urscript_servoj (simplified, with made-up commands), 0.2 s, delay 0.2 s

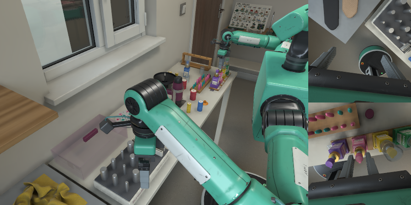R joints 105 104 -97 121 -89 97 -152, 352 -554 134, 0 2 -100, -19 -98 -2, 28. L joints 166 85 -138 105 -78 115 -140, 420 555 315, 1 2 -100, 35 -94 -1, 110. Torso joints 535. Base. Camera 253 912 783, 31 -77 -56, -93 -37 0
right: servoj([1.8247, 1.8231, -1.6967, 2.1067, -1.5482, 1.7002, -2.6553])
right: rq_move(190)
left: servoj([2.8926, 1.4780, -2.4017, 1.8241, -1.3636, 2.0100, -2.4469])
left: rq_move(0)
set_torso([0.535])
set_base([0.000, 0.000, 0.0000])

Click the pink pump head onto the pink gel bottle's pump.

right: servoj([1.8192, 1.8242, -1.7013, 2.1066, -1.5523, 1.6911, -2.6570])
right: rq_move(255)
set_base([0.000, 0.000, 0.0003])
